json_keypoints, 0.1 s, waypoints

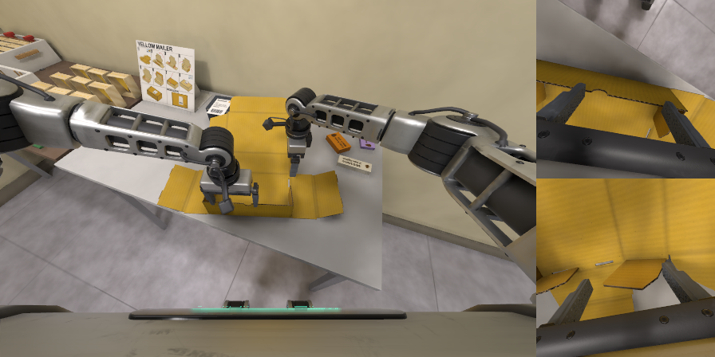R 519 -82 78, 1 0 -100, 100 -4 1, 100. L 357 95 91, 1 0 -100, 5 100 0, 110. Base. Head 0 54. Camera 111 0 540, 58 0 -81, 0 -100 0
{"right": {"points": [518.3, -82.0, 197.7, 459.0, -80.0, 77.3, 579.3, -84.2, 78.1]}, "left": {"points": [355.8, 94.9, 211.0, 360.2, 159.7, 91.0, 353.1, 29.9, 91.0]}, "base": [0.0, 0.0, 0.000], "head": [-0.002, 0.948]}

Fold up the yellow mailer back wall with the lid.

{"right": {"points": [467.6, -79.5, 218.0, 408.0, -77.5, 97.8, 528.1, -81.0, 98.2]}, "left": {"points": [355.3, 94.8, 197.1, 358.7, 159.7, 77.1, 351.4, 29.9, 77.1]}, "base": [-0.1, 0.0, 0.000], "head": [-0.012, 0.938]}
